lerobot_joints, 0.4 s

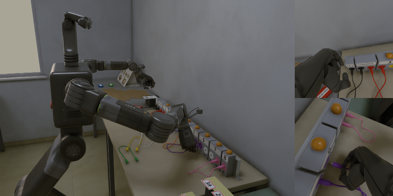R joints 69 28 -82 81 51 -91 158, 560 -164 35, 32 33 -89, -10 -92 -38, 0, tips 17 37 106, 19 54 108, 7 44 64, -10 42 57, -22 41 52. L joints 86 74 -86 82 85 -48 35, 553 482 193, 11 -30 -95, -94 -34 0, 12, tips 17 -28 107, 18 -66 107, 6 -44 74, -10 -40 66, -21 -39 60. Torso joints 314. Base. Camera -9 -1104 652, 31 90 -30, 95 -32 1
{"right_j1.pos": 68.8, "right_j2.pos": 27.7, "right_j3.pos": -81.7, "right_j4.pos": 80.7, "right_j5.pos": 51.3, "right_j6.pos": -90.9, "right_j7.pos": 157.7, "right_grip.pos": 0, "right_thumb_x.pos": 17.4, "right_thumb_y.pos": 36.8, "right_thumb_z.pos": 105.9, "right_index_x.pos": 18.8, "right_index_y.pos": 53.7, "right_index_z.pos": 108.1, "right_middle_x.pos": 6.6, "right_middle_y.pos": 44.0, "right_middle_z.pos": 64.3, "right_ring_x.pos": -10.1, "right_ring_y.pos": 42.1, "right_ring_z.pos": 57.3, "right_little_x.pos": -21.7, "right_little_y.pos": 41.0, "right_little_z.pos": 51.9, "left_j1.pos": 86.1, "left_j2.pos": 74.4, "left_j3.pos": -86.3, "left_j4.pos": 81.6, "left_j5.pos": 84.8, "left_j6.pos": -47.6, "left_j7.pos": 35.1, "left_grip.pos": 12, "left_thumb_x.pos": 17.4, "left_thumb_y.pos": -28.0, "left_thumb_z.pos": 106.7, "left_index_x.pos": 17.8, "left_index_y.pos": -66.0, "left_index_z.pos": 107.3, "left_middle_x.pos": 6.4, "left_middle_y.pos": -43.7, "left_middle_z.pos": 74.3, "left_ring_x.pos": -9.8, "left_ring_y.pos": -40.2, "left_ring_z.pos": 66.1, "left_little_x.pos": -21.4, "left_little_y.pos": -39.0, "left_little_z.pos": 59.6, "t1.pos": 313.6, "forward.pos": 0.0, "left.pos": 0.0, "turn_left.pos": 0.0}

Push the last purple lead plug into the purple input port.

{"right_j1.pos": 69.3, "right_j2.pos": 26.2, "right_j3.pos": -81.4, "right_j4.pos": 76.8, "right_j5.pos": 51.3, "right_j6.pos": -89.9, "right_j7.pos": 155.5, "right_grip.pos": 0, "right_thumb_x.pos": 18.3, "right_thumb_y.pos": 41.0, "right_thumb_z.pos": 104.1, "right_index_x.pos": 19.6, "right_index_y.pos": 49.6, "right_index_z.pos": 105.9, "right_middle_x.pos": 6.6, "right_middle_y.pos": 44.6, "right_middle_z.pos": 64.0, "right_ring_x.pos": -10.3, "right_ring_y.pos": 42.4, "right_ring_z.pos": 57.0, "right_little_x.pos": -21.3, "right_little_y.pos": 41.3, "right_little_z.pos": 51.4, "left_j1.pos": 86.1, "left_j2.pos": 74.4, "left_j3.pos": -86.3, "left_j4.pos": 81.6, "left_j5.pos": 84.8, "left_j6.pos": -47.6, "left_j7.pos": 35.1, "left_grip.pos": 12, "left_thumb_x.pos": 17.5, "left_thumb_y.pos": -28.3, "left_thumb_z.pos": 106.7, "left_index_x.pos": 17.8, "left_index_y.pos": -65.9, "left_index_z.pos": 107.3, "left_middle_x.pos": 5.7, "left_middle_y.pos": -43.7, "left_middle_z.pos": 74.2, "left_ring_x.pos": -9.9, "left_ring_y.pos": -40.3, "left_ring_z.pos": 65.6, "left_little_x.pos": -21.2, "left_little_y.pos": -39.0, "left_little_z.pos": 59.7, "t1.pos": 313.6, "forward.pos": 0.1, "left.pos": 0.0, "turn_left.pos": 0.0}
